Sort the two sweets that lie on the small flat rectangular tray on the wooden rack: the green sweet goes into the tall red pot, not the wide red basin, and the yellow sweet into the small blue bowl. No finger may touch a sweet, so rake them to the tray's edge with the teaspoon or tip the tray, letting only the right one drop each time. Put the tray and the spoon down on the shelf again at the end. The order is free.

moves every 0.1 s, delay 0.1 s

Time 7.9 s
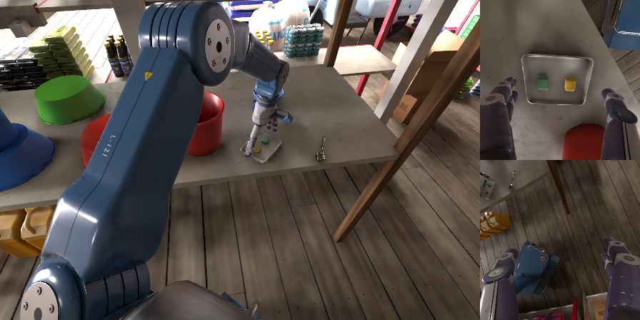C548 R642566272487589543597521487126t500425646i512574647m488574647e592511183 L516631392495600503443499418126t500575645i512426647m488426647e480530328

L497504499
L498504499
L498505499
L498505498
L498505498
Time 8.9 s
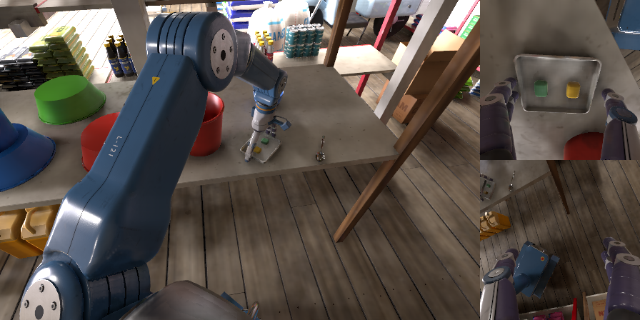C548 R642566272487589543597521487126t500425646i512574647m488574647e592511183 L515637393495600503443500418126t500575645i512426647m488426647e481533329

L498504498
L498505498
R498500498 L498499498
hold
R499500499
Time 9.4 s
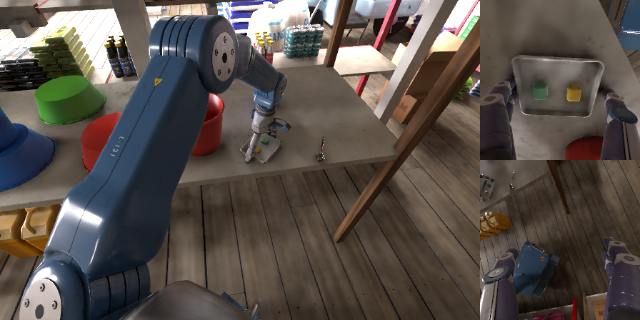C548 R642566272487589543597521487126t500425646i512574647m488574647e592511183 L516637393495600503443500418126t500575645i512425646m488426646e481533330

hold
hold
Li500501501
Lt500489500i500512500m500511500
L498499499500499500500t500488500i500513500m500512500
Lt500489500i500512500m500511500
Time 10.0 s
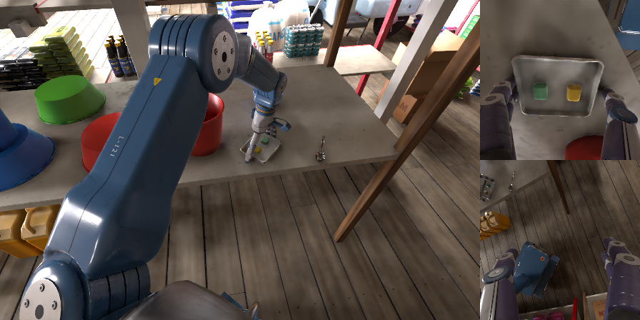C548 R642566272487589543597521487126t500425646i512574647m488574647e592511183 L516638393495600503443500418126t500573646i512427647m488428647e481533329

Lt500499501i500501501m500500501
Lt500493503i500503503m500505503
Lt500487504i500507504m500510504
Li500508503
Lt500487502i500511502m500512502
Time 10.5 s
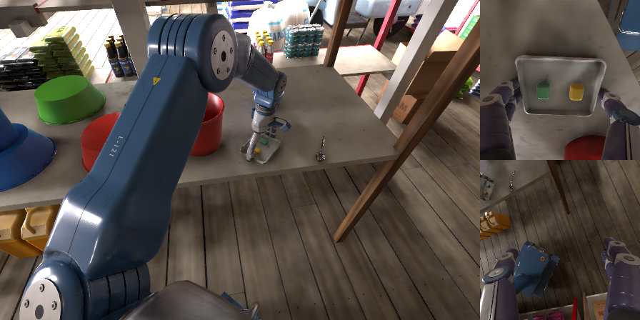C548 R642566272487589543597521487126t500425646i512574647m488574647e592511184 L516637393496600503443500418115t500566646i512433647m488434648e480533330

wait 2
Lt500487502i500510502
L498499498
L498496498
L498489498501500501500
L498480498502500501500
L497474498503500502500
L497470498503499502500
